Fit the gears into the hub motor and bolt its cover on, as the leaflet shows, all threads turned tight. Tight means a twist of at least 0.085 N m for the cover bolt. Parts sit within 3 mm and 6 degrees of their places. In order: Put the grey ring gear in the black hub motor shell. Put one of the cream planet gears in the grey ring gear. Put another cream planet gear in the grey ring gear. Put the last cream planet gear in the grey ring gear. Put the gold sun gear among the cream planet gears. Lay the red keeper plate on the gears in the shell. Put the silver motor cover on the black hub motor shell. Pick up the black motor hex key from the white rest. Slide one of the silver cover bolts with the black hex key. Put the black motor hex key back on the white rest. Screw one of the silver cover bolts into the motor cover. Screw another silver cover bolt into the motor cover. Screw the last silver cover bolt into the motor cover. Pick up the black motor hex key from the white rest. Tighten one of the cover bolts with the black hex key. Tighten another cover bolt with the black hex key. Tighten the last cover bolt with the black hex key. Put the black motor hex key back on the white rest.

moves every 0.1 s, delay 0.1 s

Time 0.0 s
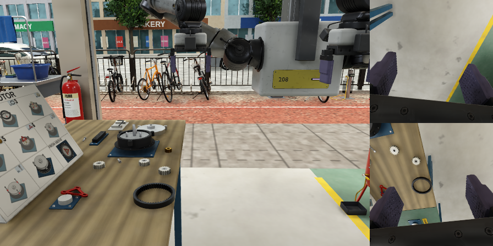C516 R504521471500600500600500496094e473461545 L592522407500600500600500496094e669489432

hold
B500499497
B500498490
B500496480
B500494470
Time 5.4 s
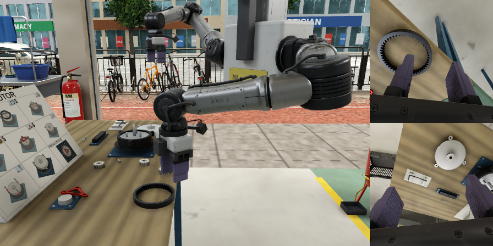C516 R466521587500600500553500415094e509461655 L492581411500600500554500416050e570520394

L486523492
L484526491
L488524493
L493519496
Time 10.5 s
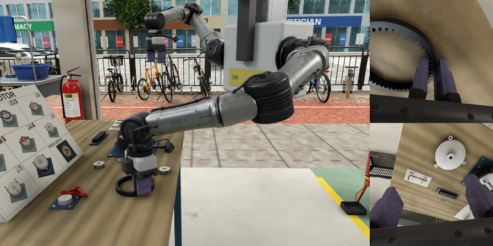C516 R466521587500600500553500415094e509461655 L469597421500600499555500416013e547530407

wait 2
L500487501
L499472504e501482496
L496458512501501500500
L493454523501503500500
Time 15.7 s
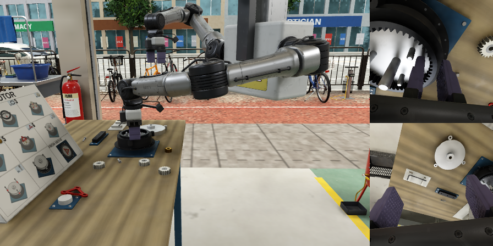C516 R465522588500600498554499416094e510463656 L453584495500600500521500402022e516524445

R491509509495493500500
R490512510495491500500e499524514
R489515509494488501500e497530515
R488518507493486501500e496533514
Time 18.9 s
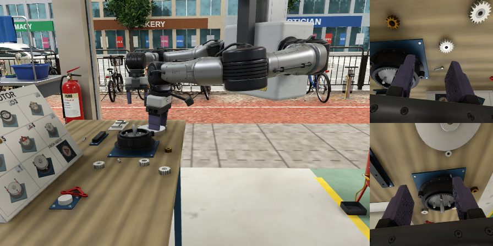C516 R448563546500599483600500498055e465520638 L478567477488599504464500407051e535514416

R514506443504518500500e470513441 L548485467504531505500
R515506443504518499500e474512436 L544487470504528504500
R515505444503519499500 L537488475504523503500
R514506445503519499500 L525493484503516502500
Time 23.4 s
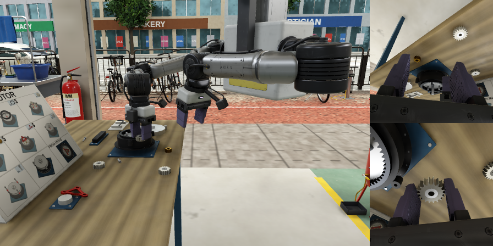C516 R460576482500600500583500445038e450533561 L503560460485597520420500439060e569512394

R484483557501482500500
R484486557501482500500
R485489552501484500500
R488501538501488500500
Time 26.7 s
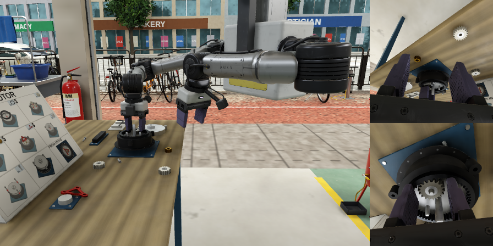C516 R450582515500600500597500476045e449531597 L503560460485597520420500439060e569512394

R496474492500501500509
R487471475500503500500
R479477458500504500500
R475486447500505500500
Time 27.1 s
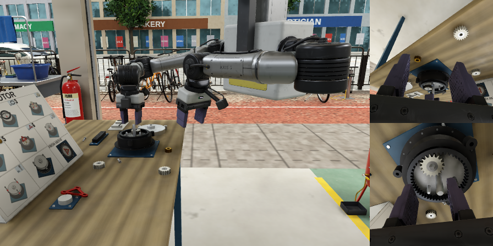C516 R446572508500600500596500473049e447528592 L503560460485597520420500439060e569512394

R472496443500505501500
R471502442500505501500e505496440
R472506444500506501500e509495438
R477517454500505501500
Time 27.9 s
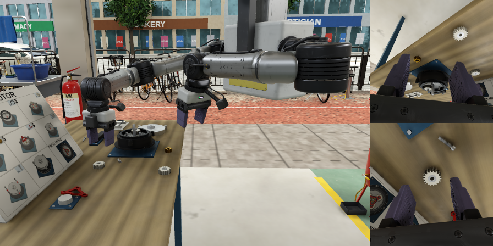C516 R429581471500600500593500462054e453529549 L503560460485597520420500439060e569512394

R499505500
hold
hold
R499505498500505501500
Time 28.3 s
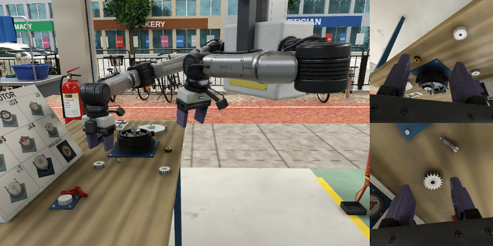C516 R428584471500600500592500462054e454531548 L503560460485597520420500439060e569512394

R497510495500511500500
R497515492500516500500
R497517491500518500500
R497517493500515500500
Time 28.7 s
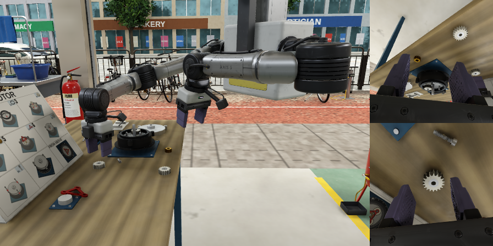C516 R427588469500600500586500449054e455533545 L503560460485597520420500439060e569512394

R497516495499511500500
R498515498500506501500
R500513499500503501460
R500507499500501500460
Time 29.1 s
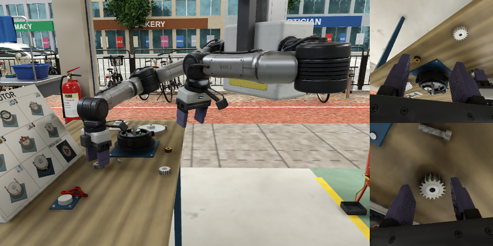C516 R426596467499600500576501435054e458537541 L503560460485597520420500439060e569512394

R499502500500500500460
R500499500500500500500
hold
R500500500500500500460
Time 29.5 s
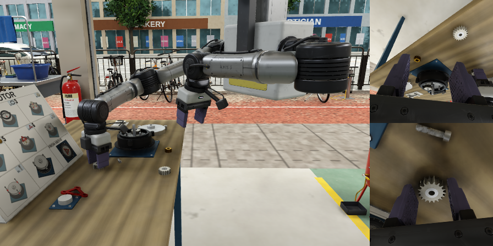C516 R426597466500600500575501434041e459538540 L503560460485597520420500439060e569512394

R500500500500500500462
hold
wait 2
R501487503500501500500
R503474509e488486518
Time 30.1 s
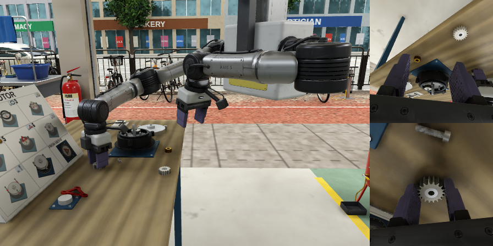C516 R426596467500600500575501434038e459538540 L503560460485597520420500439060e569512394

R509467523500504500500
R516466538500506499500
R521467547500508499500
R523469550500509499500
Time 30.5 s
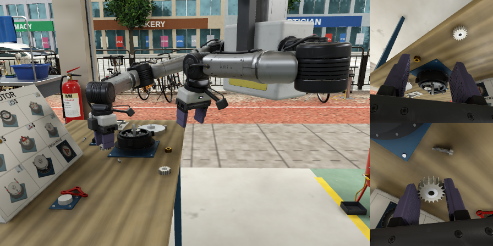C516 R431582478499600500570500429038e452533555 L503560460485597520420500439060e569512394

R523470550500508499500
R522472548501508499500e494489551
R518486538501507499500e497491537
R512501526501504499500e500499525
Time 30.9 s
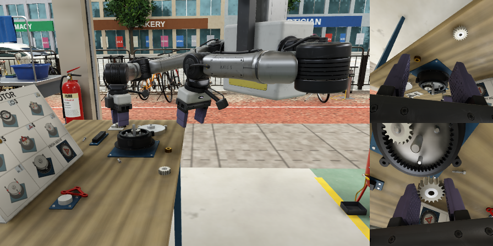C516 R441570499499600500561500421038e447529578 L503559460485597520420500439060e569512394

R506513513500502499500
R502518504500501500500
R500514501
R500505500
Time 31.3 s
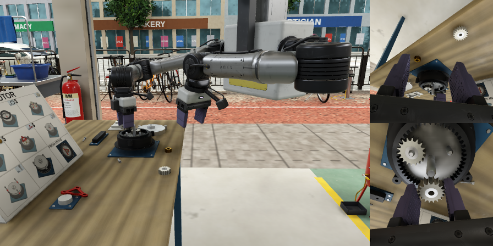C516 R443575504500600500558500419038e447530586 L503560460485597520420500439060e569512394

hold
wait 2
R500501499
R500503499500499500500
R500504499
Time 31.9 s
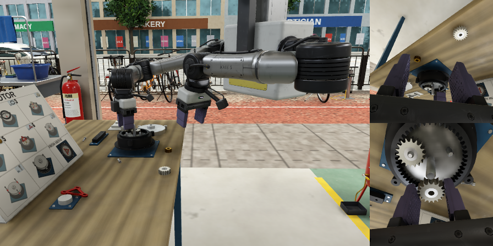C516 R443576504500600500559500419038e448531586 L503560460485597520420500439060e569512394

R500505500
R500506500
R500506500
R500505500
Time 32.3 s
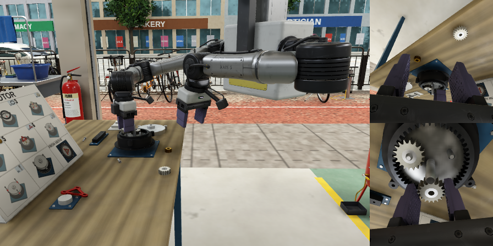C516 R443578504500600500559500419038e448532585 L503560460485597520420500439060e569512394

R500505500
R500505500
R500506500
R500505500
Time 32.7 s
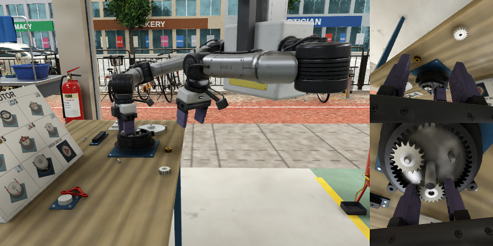C516 R443581504500600500559500419038e448533585 L503560460485597520420500439060e569512394

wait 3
R500500500500500500510
R500500500500500500507
hold
hold
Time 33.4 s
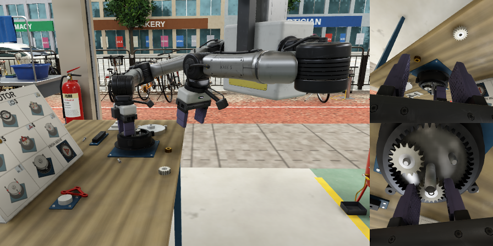C516 R443582504500600500559500419038e448534585 L503560460485597520420500439060e569512394

hold
hold
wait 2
R500488500 L507500491498500499500
R502476498500500500509 L515500480496500497500
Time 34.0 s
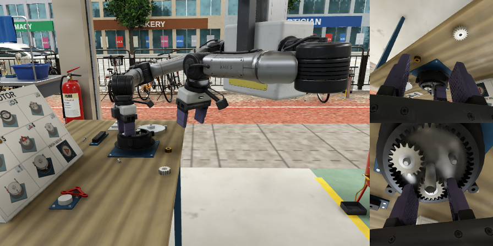C516 R443582504500600500559500419045e448534585 L503560460485597520420500439060e569512394

R511471487 L524500468493500495500
R523475475500501500500 L531501459491500493500
R533486464e499498482 L535500456490500492500e537491491
R539496458500502500500e503500456 L533500459491500493500e535491493
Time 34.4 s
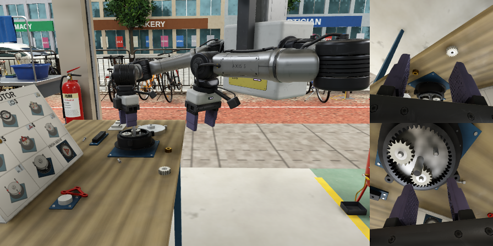C516 R448571499500600500559500419045e447530580 L513560447492599511420500439060e580510390

R541500456e506501450 L524500470493500495500
R541500455500502500500 L515500480496500497500
R540500456500502500500 L506500491498500498500
R540500457500502500500
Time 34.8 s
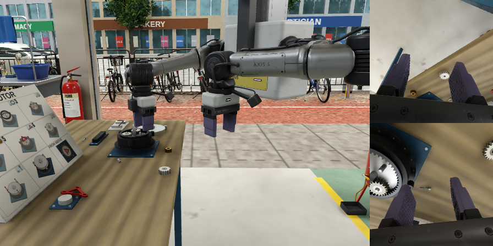C516 R465570480500600500556500417054e450530560 L524560434499600501420500439060e592508388

R539502457
R537506460500501500500
R527519472
R514531485499501500500
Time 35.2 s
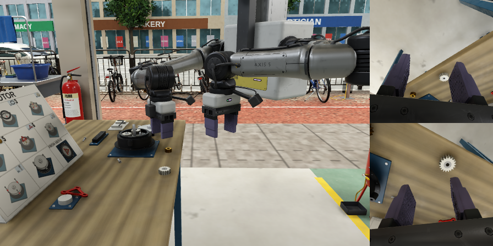C516 R482571461499600501555501416054e458532539 L524560433500600500420500439060e592508388

R505532496e506514497
R501524500
R499513500
hold
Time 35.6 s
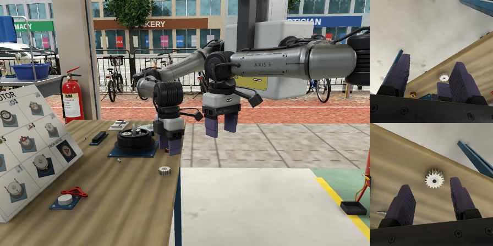C516 R486583458499600500554500416054e462538535 L524560433500600500420500439060e592508388

hold
hold
R496507497500508499500
R492514494500516499500
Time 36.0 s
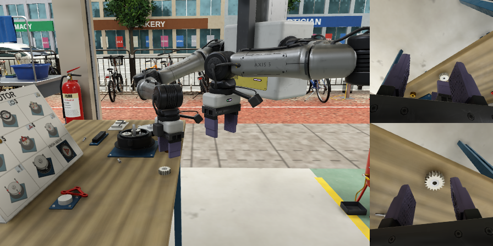C516 R486584457500600500553500415054e462539536 L524560433500600500420500439060e592508388

R491520493500518500500
R492521494500517500500
R495521496500512500500
R497517498500506500500
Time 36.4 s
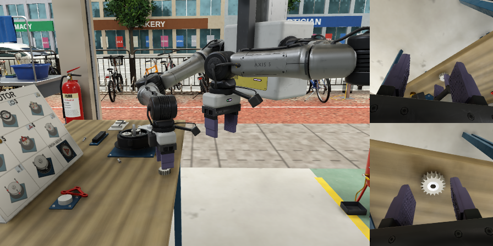C516 R483593455501600500529500404054e464543535 L524560433500600500420500439060e592508388

R499510499
hold
R500500500
R500500500500500501460
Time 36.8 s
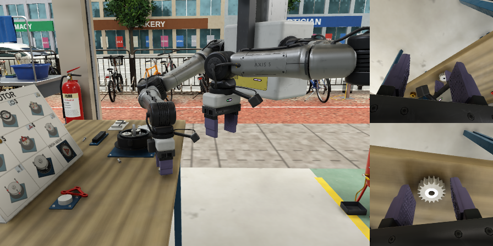C516 R482597454501600500526500404054e466546534 L524560433500600500420500439060e592508388

R500500500500500501460
R500500500500500500460
hold
R500500500500500500460
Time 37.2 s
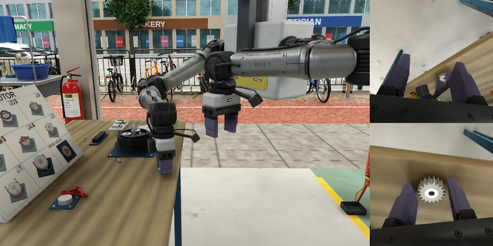C516 R482597454500600500526500404042e466546534 L524560433500600500420500439060e592508388

R500500500500500500461
hold
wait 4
R498487503500501500500
R495474509500503500500e489486508
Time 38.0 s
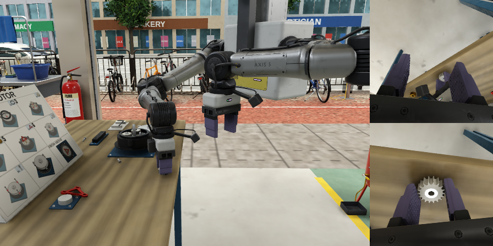C516 R482597454500600500526500403038e466546534 L524560433500600500420500439060e592508388

R486469524500509500500
R479470540500516500500
R474473550500520499500
R473475553501520499500
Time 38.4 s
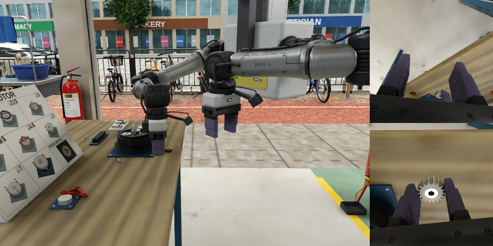C516 R477585464500600499513500401038e458541544 L524560433500600500420500439060e592508388

R473477552501520500500e482491552
R473477551500521500500e485488551
R473477552500521500500e488487553
R475480549501519500500
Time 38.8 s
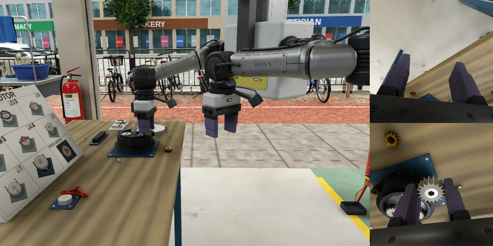C516 R464573489500600499479499402038e450537567 L524560433500600500420500439060e592508388

R480492537501515499500
R487507523500509499500
R495517511500504500500
R499519503
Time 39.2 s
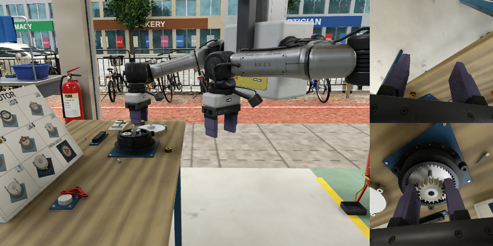C516 R456571503500600499461500408038e449535583 L524560433500600500420500439060e592508388

R500512500
R500504499
hold
hold
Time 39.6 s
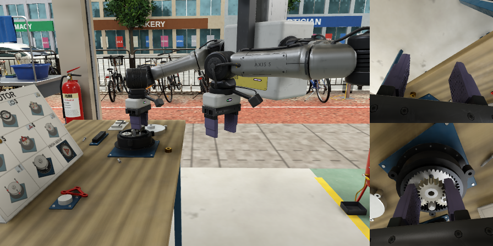C516 R456576503500600500460500408038e449538585 L524560433500600500420500439060e592508388

R500500500
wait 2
R500501500
R500503500500501500500
R500505500
R500505500
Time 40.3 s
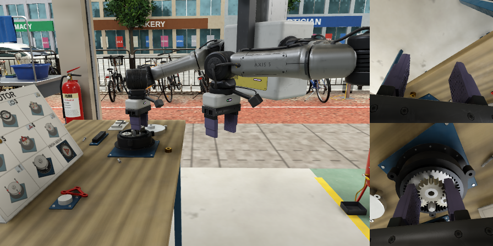C516 R456576503500600500460500408038e449538585 L524560433500600500420500439060e592508388

R500505500
R500505500
R500506500
R500506500
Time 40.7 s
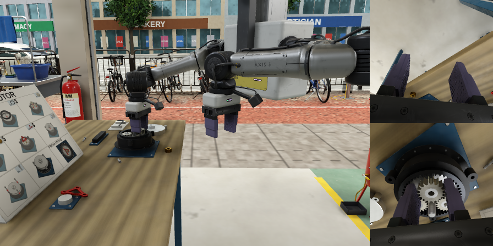C516 R456579503500600500460500409038e450539585 L524560433500600500420500439060e592508388

R500506500
R500505500
R500504500
hold
